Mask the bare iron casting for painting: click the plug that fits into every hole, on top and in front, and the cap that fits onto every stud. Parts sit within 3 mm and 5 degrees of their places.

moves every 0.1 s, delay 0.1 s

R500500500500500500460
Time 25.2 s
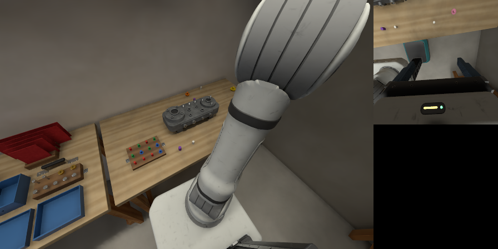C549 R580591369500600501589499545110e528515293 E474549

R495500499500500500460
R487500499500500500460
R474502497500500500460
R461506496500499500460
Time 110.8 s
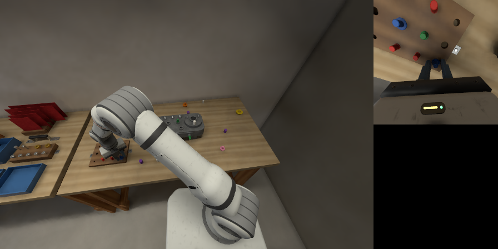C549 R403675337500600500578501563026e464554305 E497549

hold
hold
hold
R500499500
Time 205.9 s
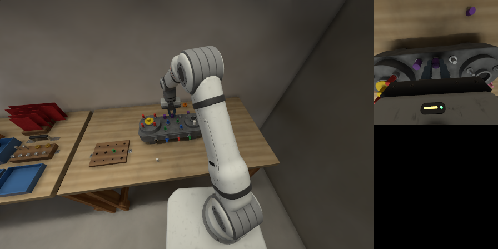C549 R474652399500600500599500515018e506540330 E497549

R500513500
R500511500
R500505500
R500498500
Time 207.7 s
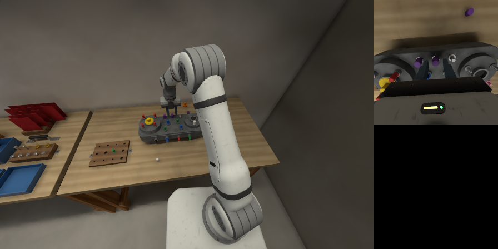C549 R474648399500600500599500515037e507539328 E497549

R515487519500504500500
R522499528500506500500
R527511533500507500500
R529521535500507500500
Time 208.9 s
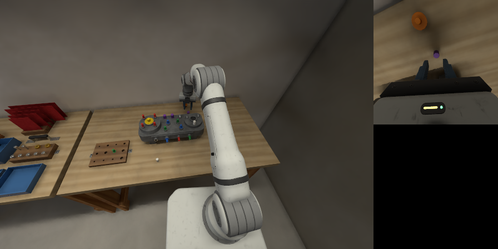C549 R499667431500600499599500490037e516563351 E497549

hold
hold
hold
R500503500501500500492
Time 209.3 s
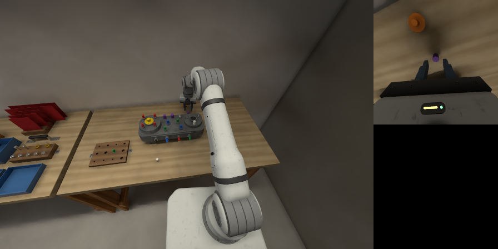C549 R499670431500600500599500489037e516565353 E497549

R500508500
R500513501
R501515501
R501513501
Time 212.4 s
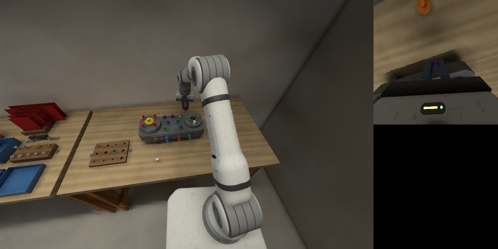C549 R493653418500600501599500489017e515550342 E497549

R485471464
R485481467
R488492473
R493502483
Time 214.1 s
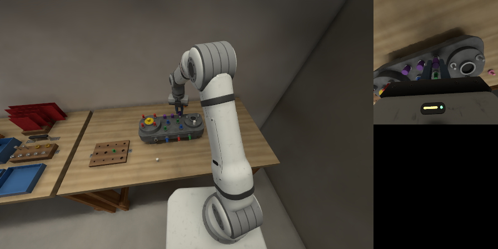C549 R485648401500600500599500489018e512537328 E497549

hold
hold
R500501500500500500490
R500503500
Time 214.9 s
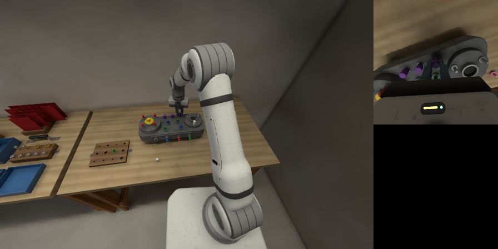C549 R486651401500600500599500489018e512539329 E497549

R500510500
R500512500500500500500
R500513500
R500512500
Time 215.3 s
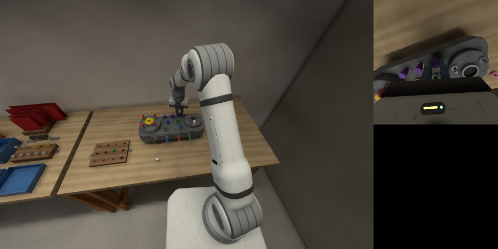C549 R485651401500600501599500489018e511539331 E497549

R500505500
R500498500
R500496500
hold
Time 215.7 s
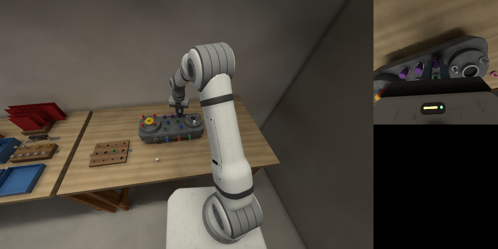C549 R486651400500600500599500489018e512538329 E497549

hold
R500496500500500500514
hold
hold
R500500499
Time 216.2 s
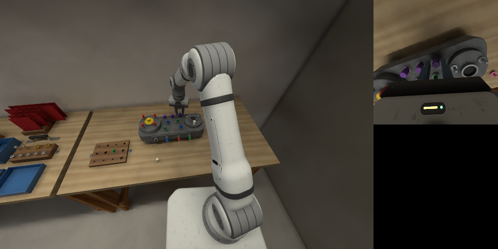C549 R486650401500600500599500489031e512538329 E497549

R500498500
R500493499
R500484503501499500500
R501476511502498500500
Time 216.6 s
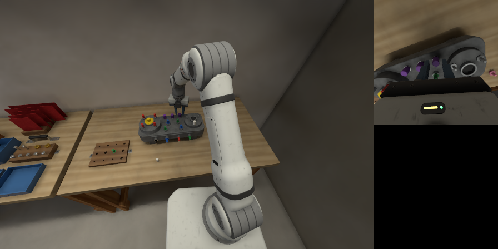C549 R486648401500600500599500489032e512538328 E497549

R503476524503497500500
R506483537504495500500
R507496548506494500500
R507510554506494500500
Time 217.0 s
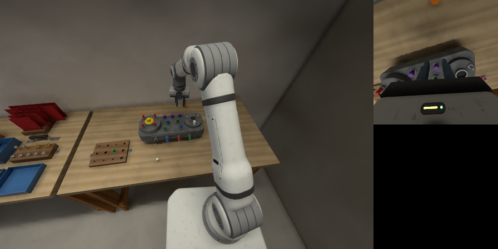C549 R487639413500600505600501495032e513538330 E497549

R507519556506493500500
R507525555507493500500
R507529552507494500500
R506533550507494500500
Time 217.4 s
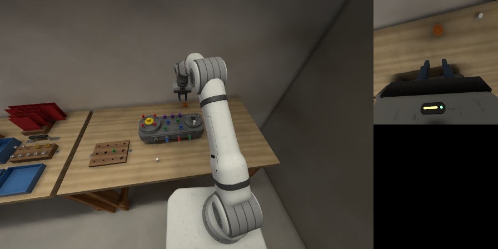C549 R490648436499599514600501505032e513552343 E497549

R506536545507494500500
R504538536506494501500
R502532524505495501500
R502523513
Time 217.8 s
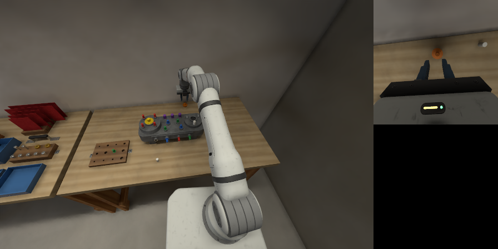C549 R492663453496598521599501514032e514570355 E497549

R501513505502499500500
R500506501
hold
hold
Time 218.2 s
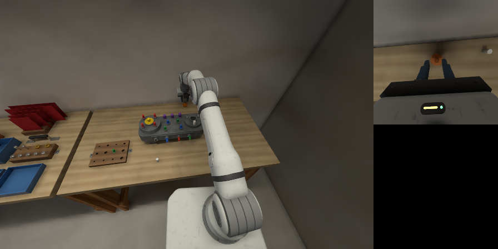C549 R492668456496597524599500515032e514576358 E497549

hold
R501503500
R501508501
R501514502
R501516502
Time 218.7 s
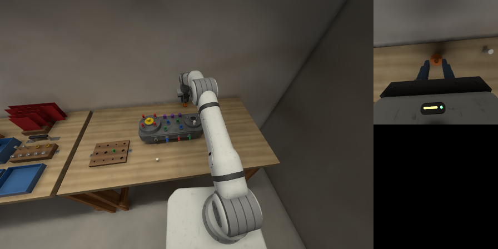C549 R492669456496597524599500515032e514577358 E497549

R501515501
R500511500
R500505499
R500501499
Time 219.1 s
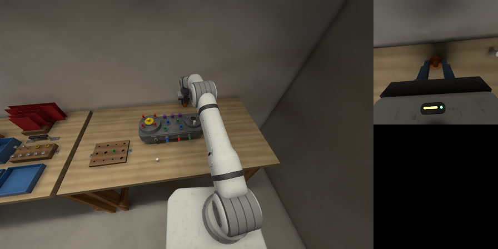C549 R493676456496597524599500515032e514581359 E497549

hold
hold
R500500500500500500468
hold
hold
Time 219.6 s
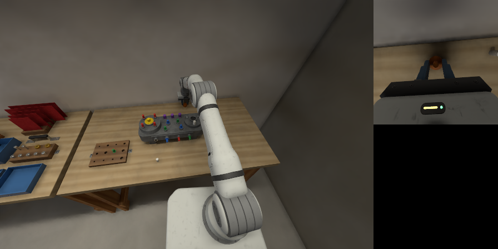C549 R493676456496597524599500515032e514581359 E497549

hold
hold
hold
hold
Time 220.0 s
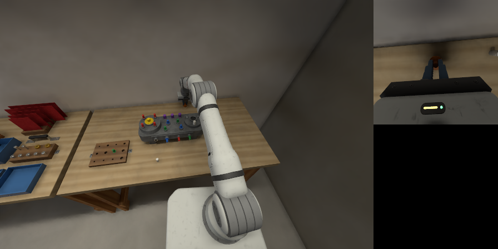C549 R493676456496597524599500515012e514581359 E497549

hold
R500499499
R500494498
R501487496
R502477488
R505469478
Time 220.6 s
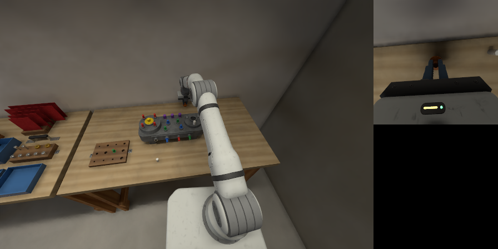C549 R493674455496597524599500515012e514578358 E497549

R507464468
R508464460
R509467456
R509469454
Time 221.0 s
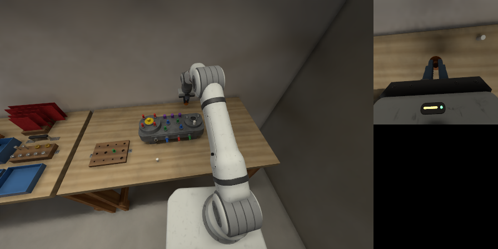C549 R495660443496597524599500515012e516559349 E497549

R509471453
R509472452
R510473451
R510474451
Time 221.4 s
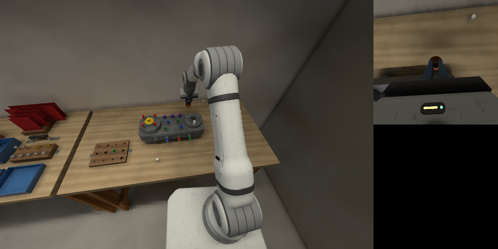C549 R500647424496597525599500515012e520540333 E497549

R510477450
R510481450
R509490456
R508498464
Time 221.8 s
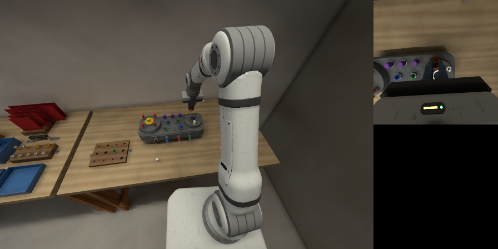C549 R504637402496597525599500515012e524526314 E497549

R505505477
R502507489
R501505496500500499500
hold
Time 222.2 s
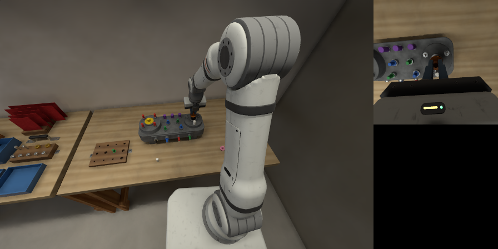C549 R506638392496597524599500515012e525522307 E497549

hold
hold
R500504501
R501508501
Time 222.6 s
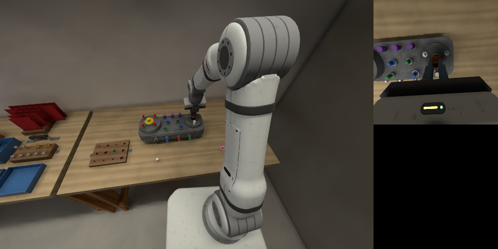C549 R507639391497597524599499515012e525522307 E497549

R501510501
R500509501
R500509500
R500509499
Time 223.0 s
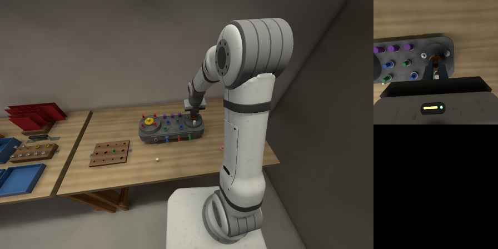C549 R507642392497597524599499515012e524524310 E497549

R500510500
R500511500
R500511500
R500515500
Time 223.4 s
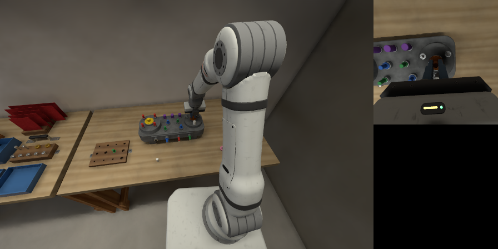C549 R507646392497597525599499515012e524525312 E497549

R500515500
R500514500
R500506500
R500499500
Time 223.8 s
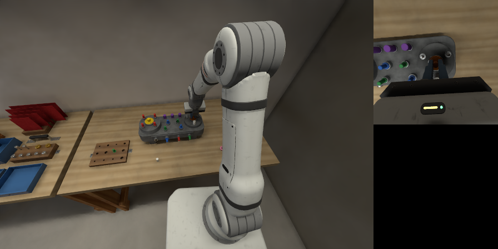C549 R507646393497597526599500515012e524525313 E497549

R500497500
hold
hold
R500497500499500500520
hold
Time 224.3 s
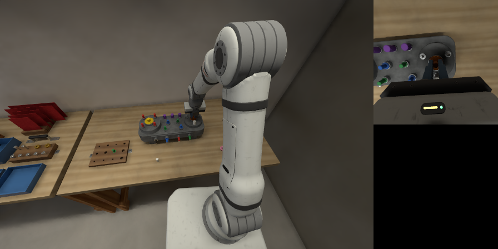C549 R507646392497597525599500515012e524525312 E497549

hold
R500499499
hold
hold
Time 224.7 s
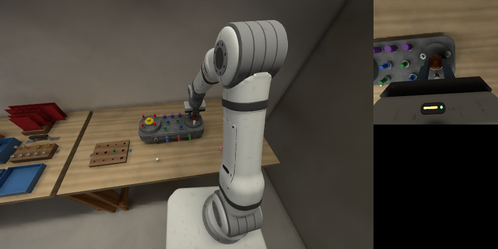C549 R507645392497597524599500515032e524524312 E497549

R500498499
R500493499
R499486499500499500500
R497480497
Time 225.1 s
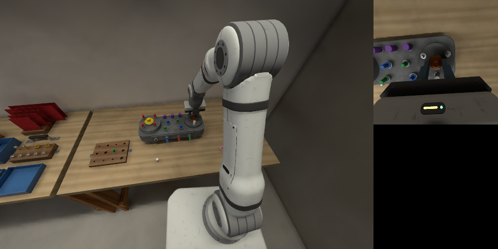C549 R507644392497597524599500515032e524524311 E497549

R491479491499496499500
R483482482498493499500
R474490472497490499500
R468499465497488498500
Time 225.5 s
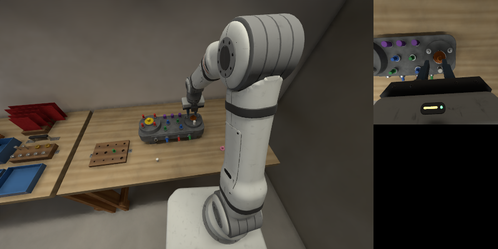C549 R503636388496597522598499521032e524521304 E497549

R465507463496487498500
R464512462496486498500
R465514462496486498500
R465516462496486498500
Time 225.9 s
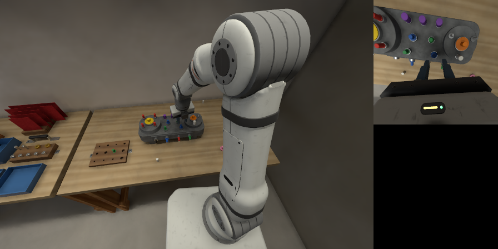C549 R489638372496598517592497539032e520519298 E497549

R465518463495486498500
R466520464495486498500
R467523464496487498500
R467525464496487499500
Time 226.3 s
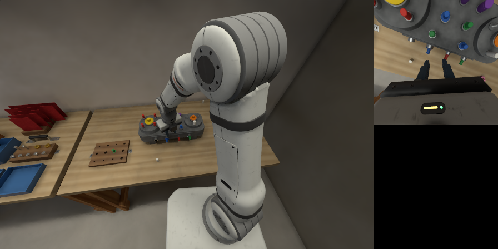C549 R474645356497599510582497557032e513520297 E497549

R469528466495486499500
R471531470495486498500
R476534475496487498500
R482536480497489499500
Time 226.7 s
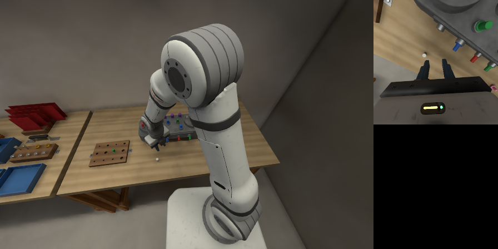C549 R461657342499600504569498572032e502525299 E497549

R489531487498492500500
R495522494498496500500
R498512498
hold
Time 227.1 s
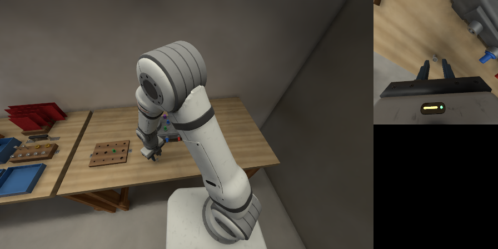C549 R455670335500600500560500580032e491531304 E497549

hold
hold
R501503500500499500493
R501506500
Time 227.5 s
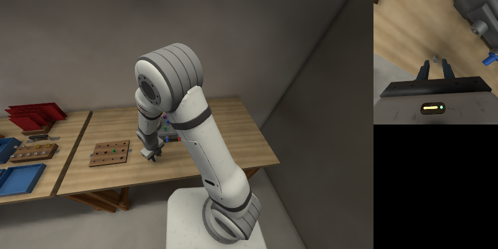C549 R455671335500600500560500580032e491532305 E497549

R500510500
R500512500
R500512499
R500509499
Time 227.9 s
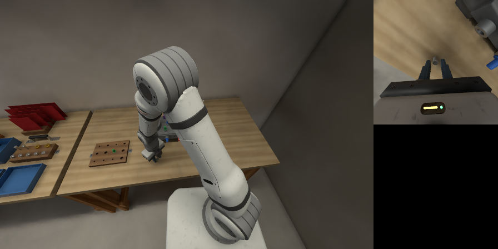C549 R455675335500600500559500581025e488534307 E497549

hold
hold
hold
R500500500500500500497
hold
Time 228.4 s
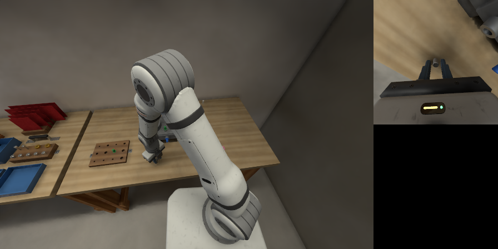C549 R455677335500600500559500581025e487535308 E497549

hold
R500500500500500500497
hold
R500500500500500500497
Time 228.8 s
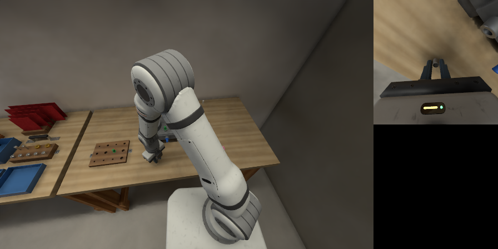C549 R455677335500600500559500581019e487535308 E497549

hold
R501500500500500500497
hold
hold
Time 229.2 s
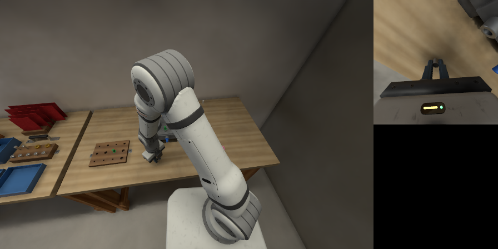C549 R455677335500600500559500581014e487535308 E497549

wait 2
R500497500
R500492500
R502483502
R505472506
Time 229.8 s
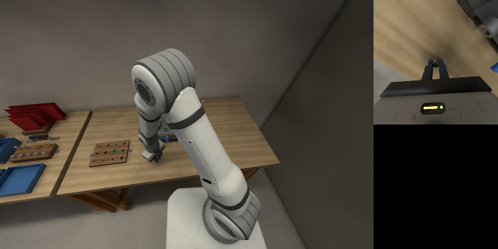C549 R455676335500600500559500581014e488535307 E497549

R510465514
R515462522
R520463529
R524466533
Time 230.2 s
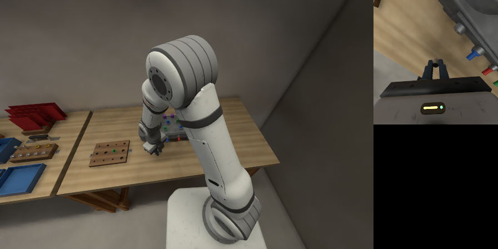C549 R459662341500600500559500581014e498528303 E497549

R527470536
R528473539
R528476540
R529478541
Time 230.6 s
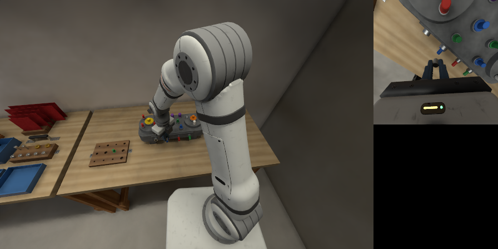C549 R470649356500600500559500581014e509524303 E497549

R530480541
R530482542
R530485542
R531488543
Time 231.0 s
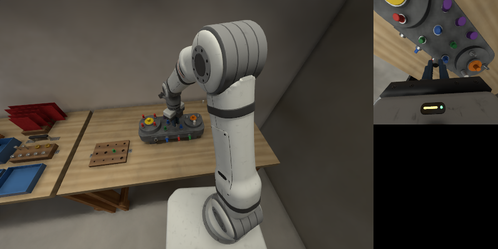C549 R483640374500600500559500581014e515524308 E497549

R529494540
R525502534
R517507525
R509509514
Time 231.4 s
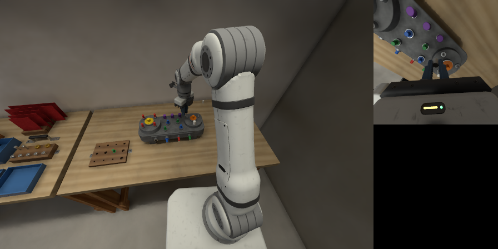C549 R495637391500600500559500581014e519528317 E497549

R504507505
hold
hold
hold
